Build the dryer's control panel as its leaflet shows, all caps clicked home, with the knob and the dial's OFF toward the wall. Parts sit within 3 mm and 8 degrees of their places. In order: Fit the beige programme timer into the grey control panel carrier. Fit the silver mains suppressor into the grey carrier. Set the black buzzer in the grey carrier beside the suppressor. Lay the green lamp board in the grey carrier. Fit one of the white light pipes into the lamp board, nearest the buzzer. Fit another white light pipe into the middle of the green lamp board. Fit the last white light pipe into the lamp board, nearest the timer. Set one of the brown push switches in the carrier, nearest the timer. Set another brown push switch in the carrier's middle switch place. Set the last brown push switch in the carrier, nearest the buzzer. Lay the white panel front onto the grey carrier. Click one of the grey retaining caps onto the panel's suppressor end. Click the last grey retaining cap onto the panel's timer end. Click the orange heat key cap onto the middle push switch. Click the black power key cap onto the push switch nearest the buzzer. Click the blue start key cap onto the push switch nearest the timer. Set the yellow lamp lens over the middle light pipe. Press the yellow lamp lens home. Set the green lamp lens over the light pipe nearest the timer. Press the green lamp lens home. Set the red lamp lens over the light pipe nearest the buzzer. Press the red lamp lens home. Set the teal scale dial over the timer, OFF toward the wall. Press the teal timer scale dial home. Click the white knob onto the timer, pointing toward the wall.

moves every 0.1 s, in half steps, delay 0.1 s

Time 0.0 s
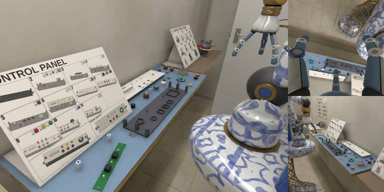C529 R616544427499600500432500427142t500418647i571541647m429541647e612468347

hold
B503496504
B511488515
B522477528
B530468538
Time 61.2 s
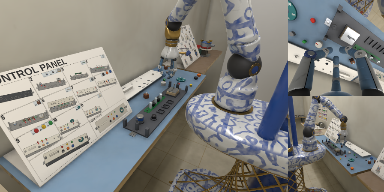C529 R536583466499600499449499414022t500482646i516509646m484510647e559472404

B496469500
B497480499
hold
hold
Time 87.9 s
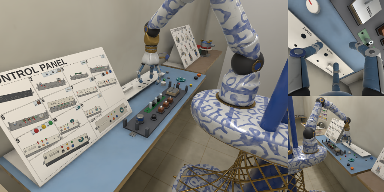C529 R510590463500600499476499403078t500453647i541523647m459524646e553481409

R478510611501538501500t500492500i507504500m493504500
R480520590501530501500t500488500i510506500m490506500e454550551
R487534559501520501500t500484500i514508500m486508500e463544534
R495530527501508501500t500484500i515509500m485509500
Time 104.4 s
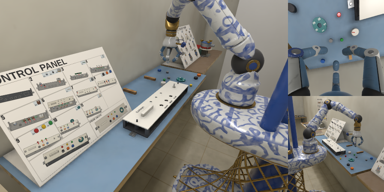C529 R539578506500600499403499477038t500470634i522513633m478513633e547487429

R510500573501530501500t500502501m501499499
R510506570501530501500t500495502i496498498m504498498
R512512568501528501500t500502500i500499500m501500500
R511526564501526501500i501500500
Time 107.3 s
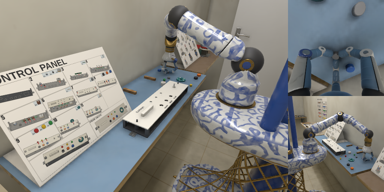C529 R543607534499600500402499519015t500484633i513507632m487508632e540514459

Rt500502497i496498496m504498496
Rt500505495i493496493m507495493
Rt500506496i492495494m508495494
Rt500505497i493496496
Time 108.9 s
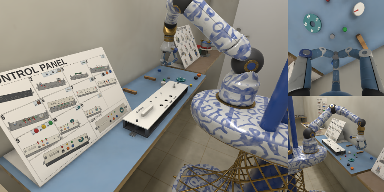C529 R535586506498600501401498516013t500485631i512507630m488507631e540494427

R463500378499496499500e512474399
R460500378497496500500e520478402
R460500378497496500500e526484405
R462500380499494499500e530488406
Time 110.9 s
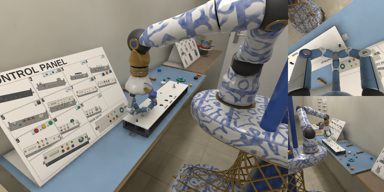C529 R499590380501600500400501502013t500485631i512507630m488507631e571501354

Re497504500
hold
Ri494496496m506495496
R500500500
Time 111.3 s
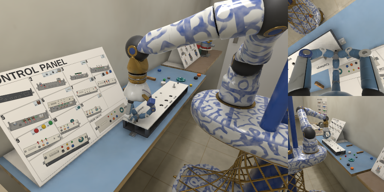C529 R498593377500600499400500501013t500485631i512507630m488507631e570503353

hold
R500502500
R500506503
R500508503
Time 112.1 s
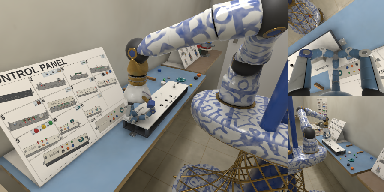C529 R498595377500600499400500502013t500485631i512507630m487507631e569503353

R500504500
R500504500
hold
hold
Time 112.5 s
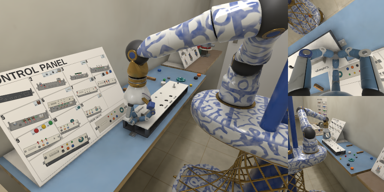C529 R498596377500600499400500501013t500485631i512506630m487507631e569504353

R501502501t500506497i493495495m508495494
R501506501t500507496i491494494m510494493
R500510500
R500510500
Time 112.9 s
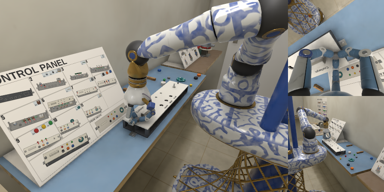C529 R498597377500600499400500501013t500485631i512506630m488507630e569504353

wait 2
R500504503
R500500503t500505497i493495495m507495495
Rt500502499i497498498m503498498
Rt500499500i500501500m499500500
R500500500t500499500i501501500m499501500
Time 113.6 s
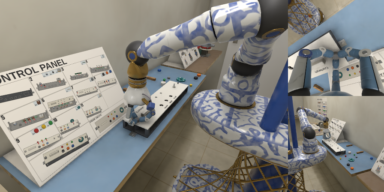C529 R498597377500600499400500501014t500484631i513506630m488507630e569504353

Rt500498500i501501500m498501500
Rt500498500i502501500m498501500
Rt500497500i502501500m498501500
Rt500498500
Ri502502501m498502501
Rt500499501i503502502m498502502
R501496501t500497502i504503502m496502502
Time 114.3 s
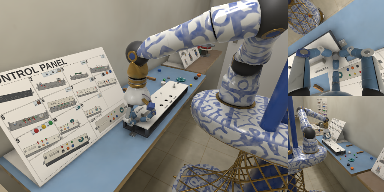C529 R498597377500600499400500502022t500480631i516509631m484509631e569504353

R504478507499498499500t500497501m496502501
R508460520499496499500e508480509
R521462557500494500500e508470517
R534474592500490500500i501501500e502460531
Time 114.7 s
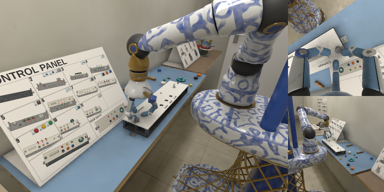C529 R499591381500600499400500499030t500477632i519511632m480511632e570501354

R540486613500486500500e493460542
R541494617501482499500e486464546
R543498616501480499500e480468549
R544500618501480499500e477470554
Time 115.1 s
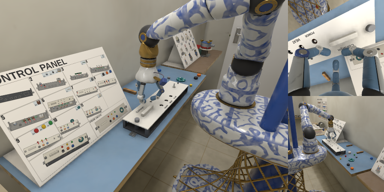C529 R507589406500600498401499488031t500477632i520512632m480511632e568493363

R545500619503480500500e474470560
R544500618503478500500e472474564
R543500616501476499500e471478568
R544500620501476499500e469482575
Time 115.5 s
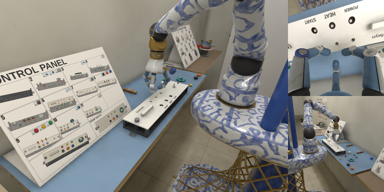C529 R516589432499600498404499471031t500477632i520512632m480511632e563485377

R544500620503476500500e470486577
R543498619503476500500e470490580
R543498619501478499500e472496584
R543500619503478497500e474502587
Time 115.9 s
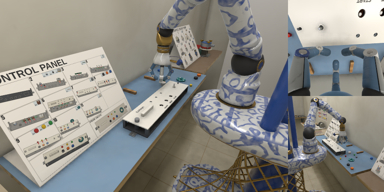C529 R525589458499600498411498454031t500477632i520512632m480511632e556482395

R543500616503478500500e477506584
R543500616503480500500e477510587
R543500616503480500500e480516590
R544504618503482500500e483522593
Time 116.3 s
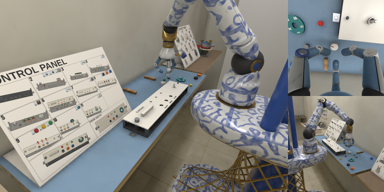C529 R535589487499600499421498439031t500477632i520512632m480511632e549484420

R540522610503484500500e483532596
R535540599500486500500e483540593
R523552563501490501500e486538567
R510554529503494500500
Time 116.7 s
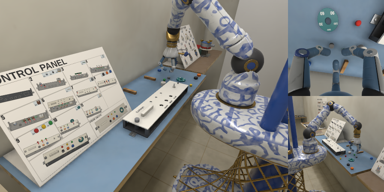C529 R542595507499600498427498431031t500477632i520512632m480511632e546490436

R504532507
R500510503
hold
R499500499
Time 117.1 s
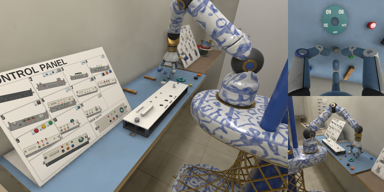C529 R543601509499600499429499430031t500477632i520512632m480511632e544494441

R499502499t500502500i498499500m502499500
R499514499i497498499m503499499
R499526499i499499500m502499500
R499528499t500502499i497498499m503499499
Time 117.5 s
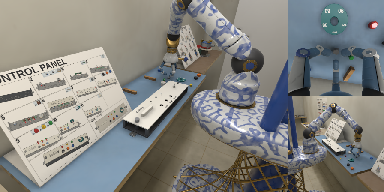C529 R543603509499600500429499430027t500478632i518511632m481511632e544495442

R500524500t500500501i500500501m500500501
R501514501t500500501
R500504500
Ri501500500
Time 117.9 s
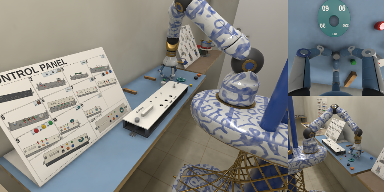C529 R543607509499600500428499430026t500479633i518511633m482510633e543497444

Rt500503500i497498500m502498500
Rt500505500i495497500m504497500
Rt500505500m505497500
Rt500504500i495497500m505498500
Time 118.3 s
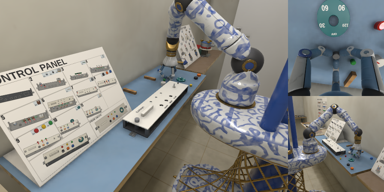C529 R542607509499600500428499430018t500483633i514508633m485508633e543497443

Rt500504500i495497500m505498500
Rt500501498i498499498m502499498
Rt500503497i494497495m506496495
Rt500506495i491495492m509494492
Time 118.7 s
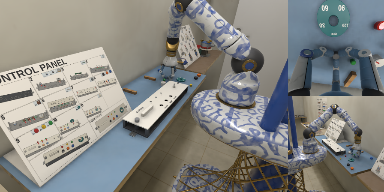C529 R542607509499600500428499430015t500484633i513507633m487508633e543497443

Ri491495493
hold
hold
hold
R501470499500498500500
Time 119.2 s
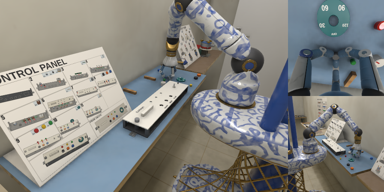C529 R542607509499600500428499430013t500485632i512507632m488507631e543497443

R502438490500496500500e517468471
R506418462500490500500e527448444
R508414432500484500500e544432424
R513440400500480500500e558430413
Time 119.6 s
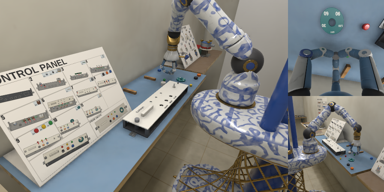C529 R543596505499600500431499427013t500485632i512507632m487506631e547490436

R518476379499478499500e565438415
R519496368497478497500e572446419
R516508376499482499500e569460433
R513524408497488500500
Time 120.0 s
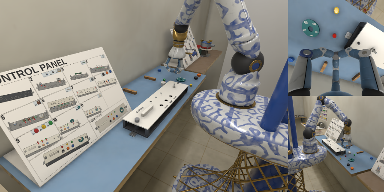C529 R547588480499600500443500418013t500485632i512507632m487506631e562475418

R509534442497492497500
R504524475497496497500
hold
Ri492494495
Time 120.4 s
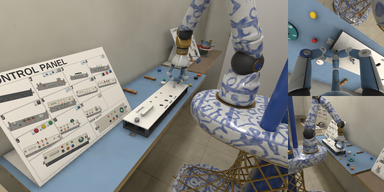C529 R549593466499600500449499414013t500485632i512507632m487506631e567472413

hold
R500500500
R501504499
R500508497
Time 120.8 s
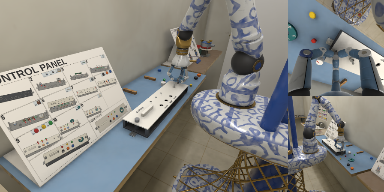C529 R549593466499600499449499414013t500485632i512507632m488506631e567472413

R500508500
R499506501
R500506500
R500506500
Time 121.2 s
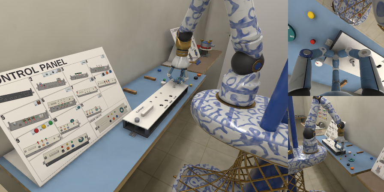C529 R549595466500600499449499414013t500485632i512507632m488506631e566473413

R500504500
R500504500
hold
hold
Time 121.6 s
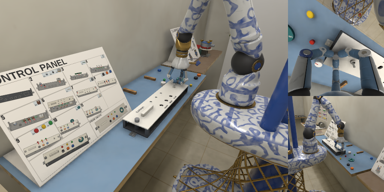C529 R549596466500600499449499414013t500485632i512507632m488506631e565473414

hold
R500504500t500508495i490493492m511494493
R500508500i489492491
R500508500t500508495m511494492
R500510500
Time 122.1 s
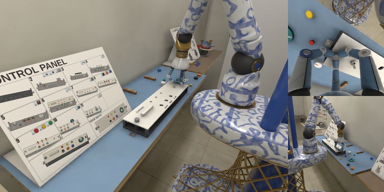C529 R549597466499600499449499414013t500485631i512507631m488507631e565474414

hold
hold
R500504500
R500500500t500506497i491494494m509495495
Rt500502499i497498498m503498498
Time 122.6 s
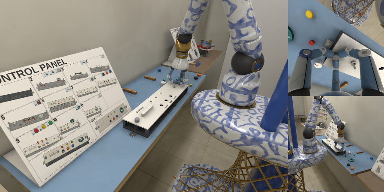C529 R549597466499600499449499414013t500485631i512506631m488506631e564474415

Rt500499500i501500500m500500499
Ri501501500m499501500
Rt500498500i501501500m498501500
Rt500497500i502501500m498501500
Rt500496500i503501500m497502500
Rt500498500m498501500
hold
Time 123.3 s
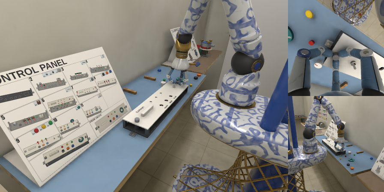C529 R549597466499600499449499414020t500481631i515508631m485508631e564474415

hold
R501496501t500499500i502502500m498501500
R504476504t500493501i507505501m493504501e517492489
R512456516501502501500m493504501e532486487
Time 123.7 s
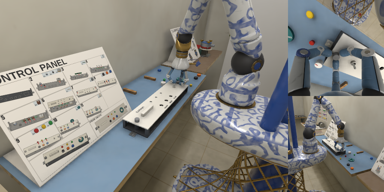C529 R550595466499600499449499414027t500478631i519510632m481510632e566473414

R539458548500504500500t500495501e524488514
R564472583500506500500m498502500e504498545
R574488597500508500500m499501500e488508563
R579496599501508499500t500499500e479518574
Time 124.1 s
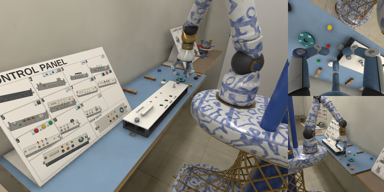C529 R561589482498600499445499416038t500473632i523513633m477513632e568472422

R581498602501510499500e477524584
R580500603501510499500e497522590
R580502603501510499500e519520597
R580504600501510499500e532522596
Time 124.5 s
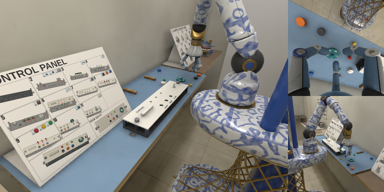C529 R576588502499600499440499420039t500472632i523513633m476513632e566476436

R576518596501508499500e541526596
R569536589503508500500e542532595
R546550558e537528572
R519554526503502500500e531520548
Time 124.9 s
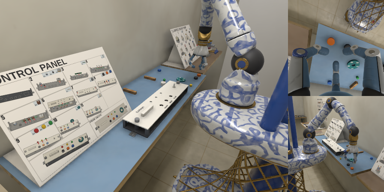C529 R592594522499600499435499424039t500472632i523513633m476513632e573482458

R504534507e518510522
hold
R499500499
hold
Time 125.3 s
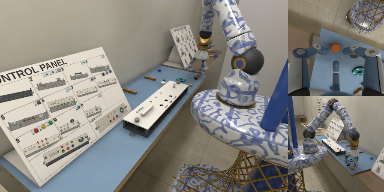C529 R593600524499600500435499424039t500472632i523513633m476513632e577485465

R501502501t500502500i499499500m502499500
R508512500t500503500i497498499m503499499e511502509
R514524500t500502500i499500500m501499500e521504516
R510528499t500502499i496498498m503498499e519508518
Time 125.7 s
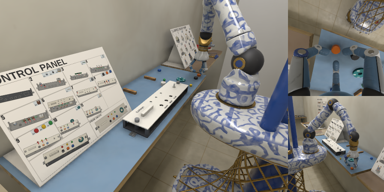C529 R595603524499600500435500424034t500475632i522512632m478513632e580485467

R504526499t500500501i500500501m500500501e514508515
R501516499
Rt500499501i502501501
hold
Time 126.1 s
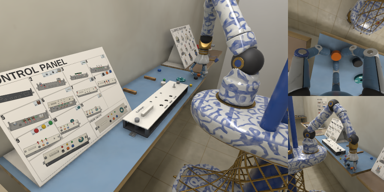C529 R595607524499600500435500424034t500475633i521512633m479512633e581487469

Rt500503500i497498500m502499500
Rt500506500i495497500m504497500
Rm504497500
Rt500504500i495497500m504498500
Rt500503500i495497500m505498500
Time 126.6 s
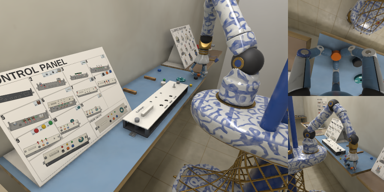C529 R595606524499600500435500424026t500480633i518510633m482510633e581486469

Rt500500499i498499499m502499499
Rt500503497i494497496m506497496
Rt500506495i491495492m510495493
Rt500507495i489494492m510494492
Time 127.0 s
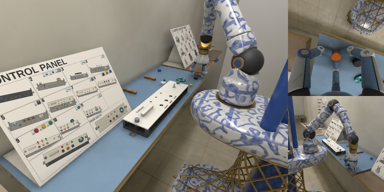C529 R595606524499600500435500424022t500481632i516509633m483509632e581486469

Rt500506496i490495493m510494493
Rt500506497i491495494m509495494
hold
hold
R499472499
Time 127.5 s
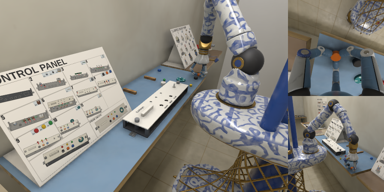C529 R595606524499600500435500424021t500481632i516508632m484509632e581486469

R495442494500496500500
R480424470500492500500
R464422444500488500500
R446446419499486499500
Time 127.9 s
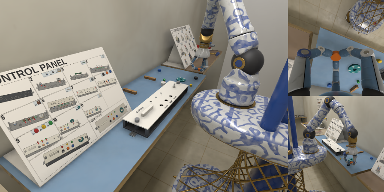C529 R592594520499600501438500421021t500481632i516508632m484509632e582480461

R435474402497484500500
R429492394497480500500
R430498393497478500500
R430500393497478500500
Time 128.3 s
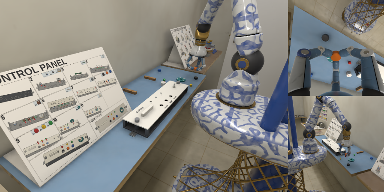C529 R579588498499600501449501414021t500481632i516508632m484509631e586470441

R429500391499478501500
R429500391499476501500
R429500391497476500500
R429500391497476500500
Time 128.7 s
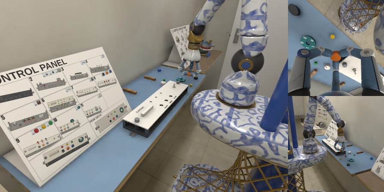C529 R564588474499600501465501406021t500481632i516508632m484509631e592466428

R429500391497476500500m509494494
R430500393499478501500
R430500393497480503500
R429500391496480501500
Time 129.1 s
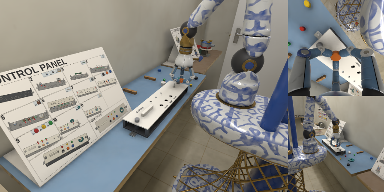C529 R549588450500600501482501402021t500481632i516508632m484509631e595465422

R430502393497480500500
R430508393499482501500
R437516400497486503500
R454528428496490501500
